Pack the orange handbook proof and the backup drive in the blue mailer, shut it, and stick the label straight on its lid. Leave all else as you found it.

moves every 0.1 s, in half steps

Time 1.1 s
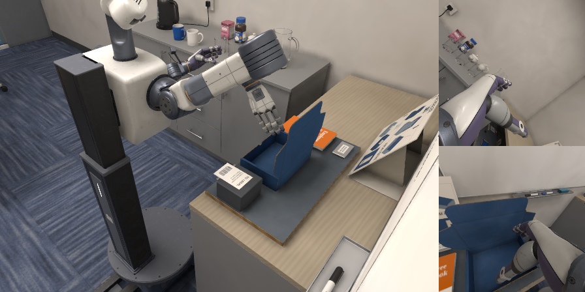C540 R551656475547588509516502401096t515488623i521606624m504606625r487607622l472604602e527577426 L497648598596484479481516403096t515512623i521394624m504394625r487393622l472396602e376702576

hold
Lm500502500
Li498500500m500519499r500511501l500502501
Li496500500m500544485r500542494l502524507
Li495500500m502556462r502564467l506554496
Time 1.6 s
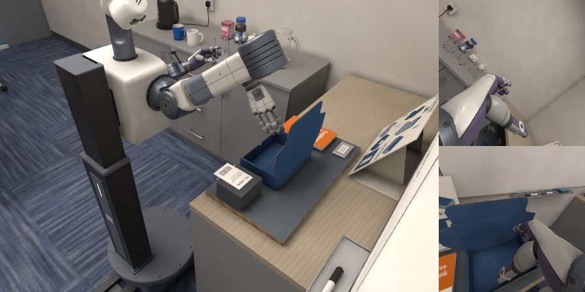C540 R551656475547588509516502401096t515488623i521606624m504606625r487607622l472604602e527577426 L497648598596484479481516403087t515512623i518395624m504426619r487420621l473409608e376702576

Li496500500m502543456r503553448l507562468
Lm502520467r502526452l504540454
Ll502514464
Lm500502493r500500492
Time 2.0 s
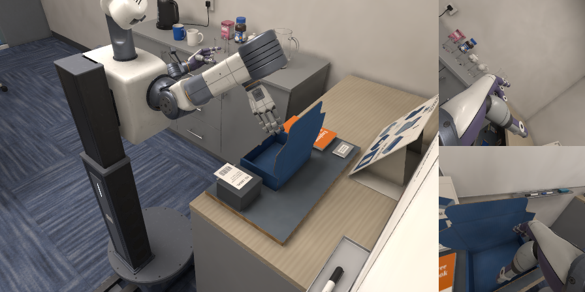C540 R551656475547588509516502401096t515488623i521606624m504606625r487607622l472604602e527577426 L497648598596484479481516403071t515512623i515395624m506457578r490460568l478462565e376702576

Lm500500495l501500497
Rm500498500 Lr500499499l501500498
Ri498500500m500481499r500489501l500498501 Ll501500498
Ri496500500m500456485r500458494l502476507
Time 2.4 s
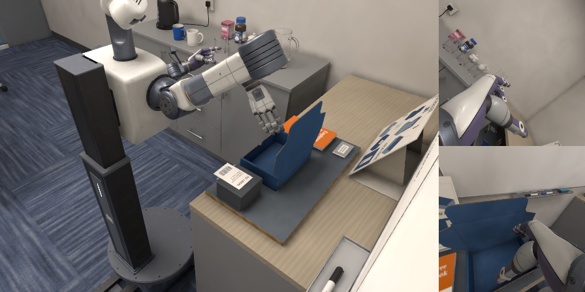C540 R551656475547588509516502401096t515488623i520606624m504596625r487601622l472603603e527577426 L497648598596484479481516403072t515512623i515395624m506457574r490460566l479462562e376702576

Ri495500500m502444462r502436467l506446496 Ll500500498
Ri496500500m502457456r503447447l507438468
Rm502480467r502475452l504460454
Rl502486464 Ll500499499
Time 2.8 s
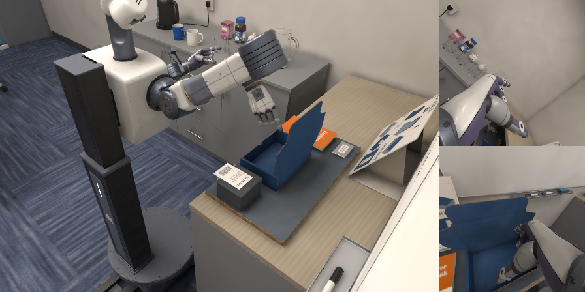C540 R551656475547588509516502401072t515488623i516605624m506544582r490540574l478539578e527577426 L497648598596484479481516403072t515512623i515395624m506457574r490460566l479462561e376702576

Rm500498493r500500493
Rm500500495r500500498l501500497
R500496500l501500498 L500496500
R500484500r500500499l501500498e500484500 L500484500e500484500
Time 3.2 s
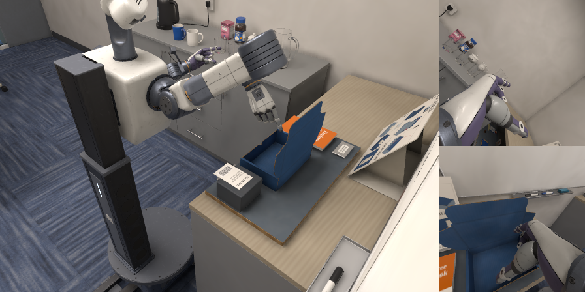C540 R551656475547588509516502401072t515488623i515605624m506544574r490540567l479538563e527577426 L497648598596484479481516403072t515512623i515395624m506457574r490460566l478461560e376702576

R500466500e500466500 L500466500e500466500
R500452500l500500498e499454498 L500450500e501454502
R500446500e497452497 L500446500e502452506
R500448500e497454497 L500450500e501452504
